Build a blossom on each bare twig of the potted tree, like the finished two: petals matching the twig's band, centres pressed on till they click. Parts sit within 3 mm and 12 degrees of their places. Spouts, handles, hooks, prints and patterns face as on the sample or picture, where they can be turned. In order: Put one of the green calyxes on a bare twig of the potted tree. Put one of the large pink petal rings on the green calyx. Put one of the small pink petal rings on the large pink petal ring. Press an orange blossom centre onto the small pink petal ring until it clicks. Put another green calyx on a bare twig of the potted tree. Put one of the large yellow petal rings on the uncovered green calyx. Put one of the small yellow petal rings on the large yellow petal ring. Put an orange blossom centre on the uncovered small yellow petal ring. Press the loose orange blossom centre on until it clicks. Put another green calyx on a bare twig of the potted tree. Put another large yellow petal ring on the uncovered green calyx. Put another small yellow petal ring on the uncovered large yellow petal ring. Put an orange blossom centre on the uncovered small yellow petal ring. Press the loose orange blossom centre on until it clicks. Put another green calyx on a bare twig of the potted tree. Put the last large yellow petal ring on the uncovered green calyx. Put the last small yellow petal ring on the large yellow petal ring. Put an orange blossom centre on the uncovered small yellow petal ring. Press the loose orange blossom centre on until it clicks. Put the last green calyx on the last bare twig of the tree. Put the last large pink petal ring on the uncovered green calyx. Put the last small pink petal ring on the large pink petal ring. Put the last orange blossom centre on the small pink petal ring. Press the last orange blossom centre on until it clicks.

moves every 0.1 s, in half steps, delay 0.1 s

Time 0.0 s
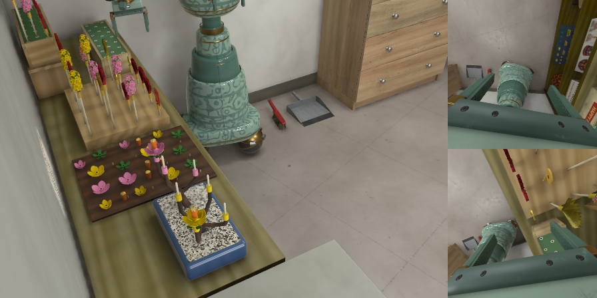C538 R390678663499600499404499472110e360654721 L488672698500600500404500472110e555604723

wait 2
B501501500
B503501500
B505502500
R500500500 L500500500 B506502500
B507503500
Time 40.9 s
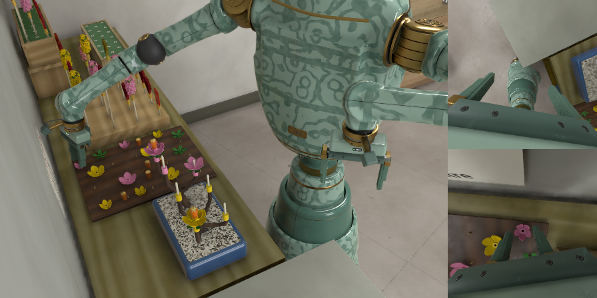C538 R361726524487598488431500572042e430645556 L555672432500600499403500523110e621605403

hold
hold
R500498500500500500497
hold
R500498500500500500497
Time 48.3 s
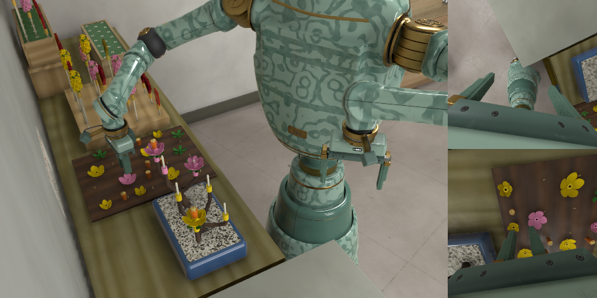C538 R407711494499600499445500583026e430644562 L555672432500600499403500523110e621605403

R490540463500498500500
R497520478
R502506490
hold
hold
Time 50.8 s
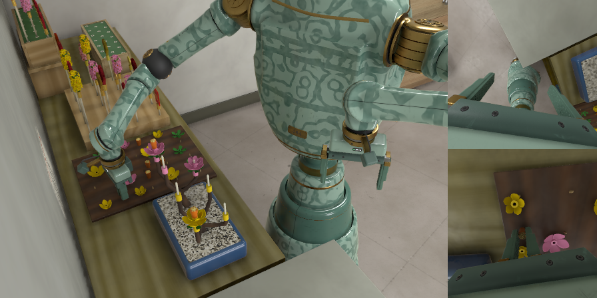C538 R404728486500600500443500582014e434653549 L555672432500600499403500523110e621605403

R500440500
R498410500
R503394504
R508388513
R516390526502498498500
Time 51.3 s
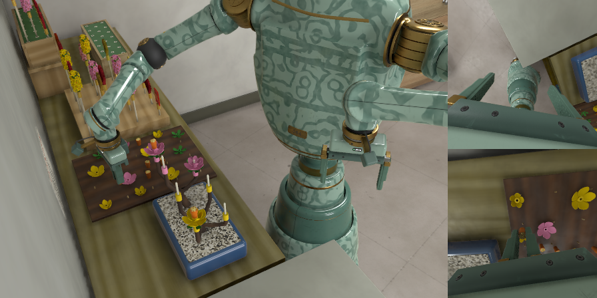C538 R405708487499600499443500582014e431646553 L555672432500600499403500523110e621605403

R531396534
R548402537
R567414530
R582422522
R595432512
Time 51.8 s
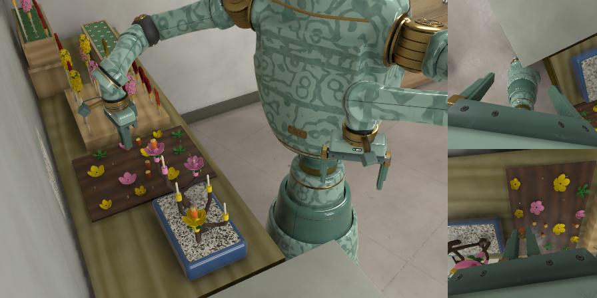C538 R416684494499600499442500582014e427633565 L555672432500600499403500523110e621605403

R602442505
R606456494
R611468483502500498500
R611486469
R605504458
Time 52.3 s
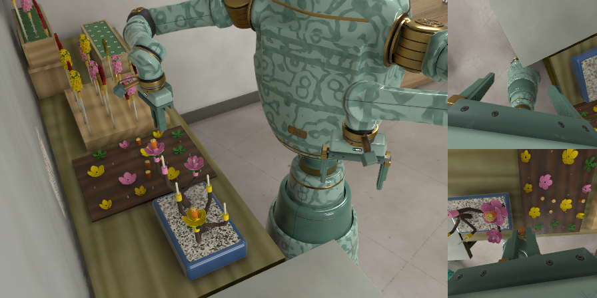C538 R442672493499600500442500582014e425627564 L555672432500600499403500523110e621605403

R589524446e502530411
R568536441e511540415
R542538447
R522532458
R509520478
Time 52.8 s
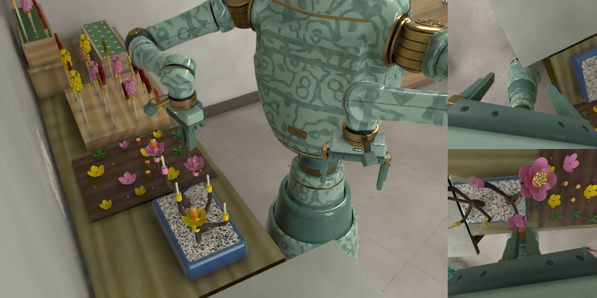C538 R460679479500600500442500582014e426634543 L555672432500600499403500523110e621605403

R503508493
hold
hold
R502506502
R505516503
R505518503
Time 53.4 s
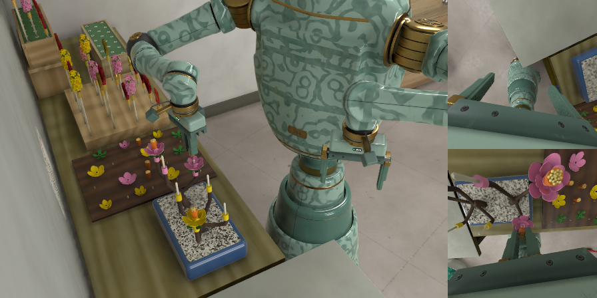C538 R461681478500600500442500582014e428637541 L555672432500600499403500523110e621605403

R502516502
R502512500
R502512500
R500512500
R500514500
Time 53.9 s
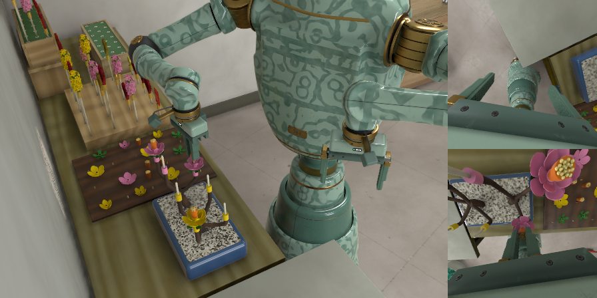C538 R462685478500600500442500582014e428639541 L555672432500600499403500523110e621605403

R500520500
R500522502
R500522502
hold
hold
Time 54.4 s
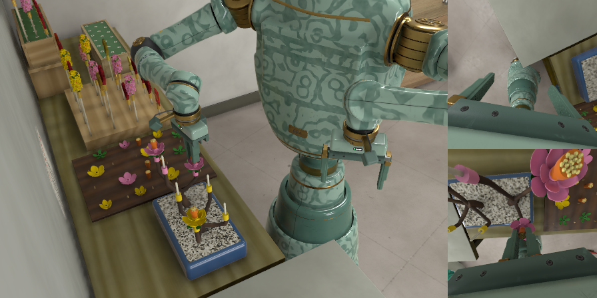C538 R461688478499600499442500582014e429641542 L556672432500600499403500523110e621605403

hold
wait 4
R502514500
R502506500
R502502500
R500498500
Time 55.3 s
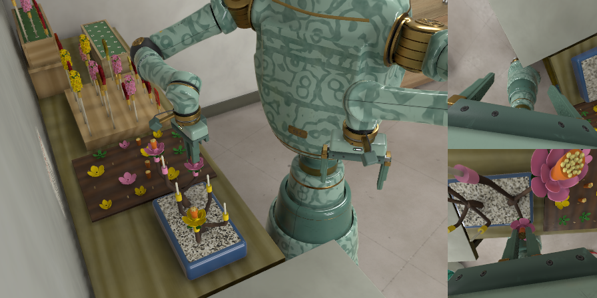C538 R461688478500600500442500582014e429641541 L555672432500600499403500523110e621605403

R500496500
R500492500
hold
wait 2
R502492500500500500512
hold
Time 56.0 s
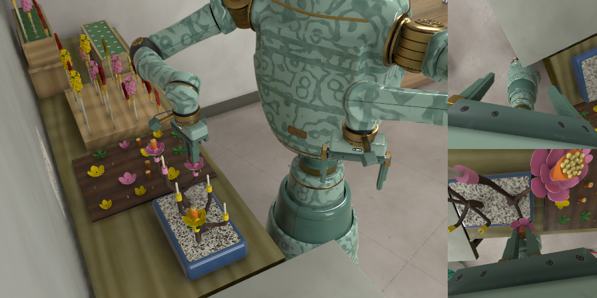C538 R461688478500600500442500582014e429640542 L555672432500600499403500523110e621605403

hold
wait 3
R500500502
hold
R501500504
hold
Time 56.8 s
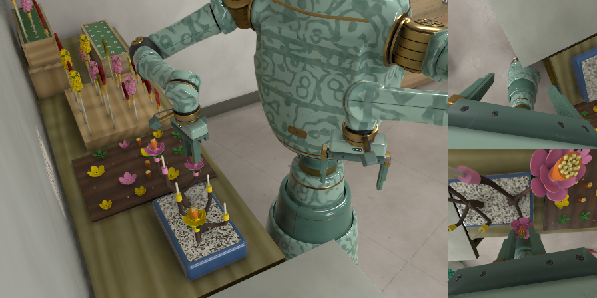C538 R462687478500600500442500582026e429640542 L555672432500600499403500523110e621605403

R500500502
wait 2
R497478509500498500526e497492505
R493458521500496500500e490478516
R486466555500490500500
R477492589500486500500
